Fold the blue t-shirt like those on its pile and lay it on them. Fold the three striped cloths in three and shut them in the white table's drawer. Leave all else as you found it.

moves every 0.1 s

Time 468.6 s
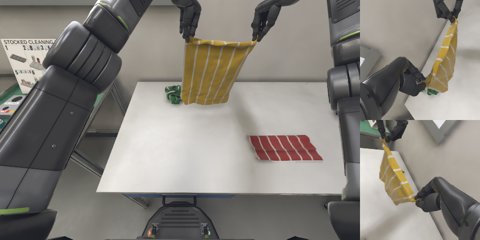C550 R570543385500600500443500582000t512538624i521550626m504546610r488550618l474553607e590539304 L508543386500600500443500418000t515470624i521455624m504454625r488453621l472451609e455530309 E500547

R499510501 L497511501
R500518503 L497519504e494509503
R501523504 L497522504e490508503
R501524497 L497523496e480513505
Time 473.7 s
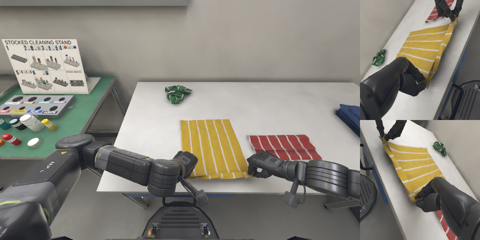C550 R571633294500600500443500582000t512538625i521550626m505545610r488550618l474553607e636542233 L507633294500600500443500418000t515470624i521455624m504454625r488453621l472451609e417596297 E500547

R500500502 L499500502
hold
hold
hold
R499495502 L499496501
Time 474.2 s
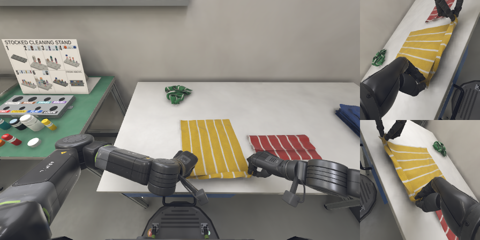C550 R571633294500600500443500582000t512538625i521550626m505545610r488550618l474553607e636543233 L507633295500600500443500418000t515470624i521455624m504454625r488453621l472451609e417596297 E500547

R498490504 L499493503
R498484507 L499489505
R499480508 L498486506
R499478509 L498484507
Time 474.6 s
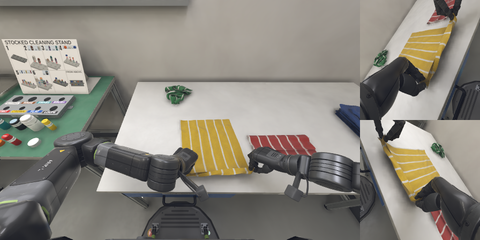C550 R570628296500600500443500582000t512538625i521550626m505545610r488550618l474553607e636540232 L507630296500600500443499418000t515470624i521455624m504454625r488453621l472451609e417594299 E500547

R499479510 L498485508e500488507
R498483515498501500500 L499488512499500500500
R498486520496502499500 L499491516497499500500
R498488524495502500500 L498493519495498500500
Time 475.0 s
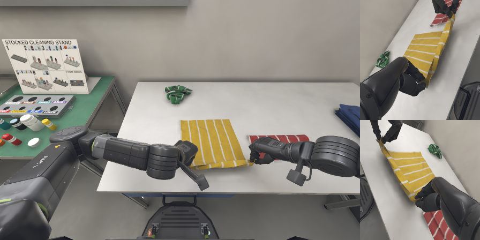C550 R570620303500600497444502583000t512538625i521550626m505545610r488550618l474553607e636541234 L507624301500600498443498418000t515470624i521455624m504454625r488453621l472451609e417589301 E500547

R499490525494502500500 L498493521495498500500
R499493524494502500500 L498496521495498500500
R498498523494502500500 L498499519495498500500
R498504524494502499500e492550524 L497503518496498500500
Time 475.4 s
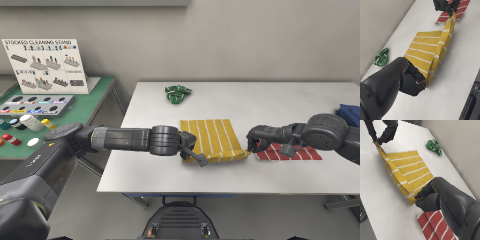C550 R570617312499599488446510584000t512538625i521550626m505545610r488550618l474553607e636562240 L506623309500599490446491416000t515470624i521455624m504454625r488453621l472451609e415587301 E500547

R498508523494502499500e489543525 L498506518496498500500
R498510523494502499500 L498508518495497500500
R498511523494502499500 L498508517495497500500
R498511521495502499500 L498508515496498500500
